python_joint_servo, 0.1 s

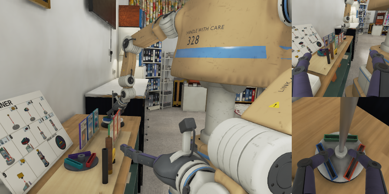R joints 43 75 -123 89 -14 -54 -87, 133 -696 862, 9 -69 -72, -99 -14 1, 31, tips 0 -23 145, 0 25 146. L joints 61 25 -102 38 -39 88 106, 382 135 1039, -26 -96 -7, -97 26 2, 126, tips 0 75 146, 0 -74 147. Torso joints 666. Base. Camera 632 474 1223, -53 -83 -18, -85 53 3
right.servo_j([0.755, 1.316, -2.139, 1.558, -0.245, -0.940, -1.512])
right.gripper.move(0.031)
right.move_thumb(0.000, -0.023, 0.145)
right.move_index(0.000, 0.025, 0.146)
left.servo_j([1.062, 0.440, -1.774, 0.658, -0.680, 1.529, 1.852])
left.gripper.move(0.126)
left.move_thumb(0.000, 0.075, 0.146)
left.move_index(0.000, -0.074, 0.147)
torso.move(0.666)
base.move(0.000, 0.000, 0.000)

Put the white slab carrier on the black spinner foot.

right.servo_j([0.826, 1.458, -2.098, 1.792, -0.331, -1.058, -1.548])
right.gripper.move(0.034)
right.move_index(0.000, 0.027, 0.146)
left.servo_j([1.062, 0.441, -1.775, 0.658, -0.679, 1.530, 1.852])
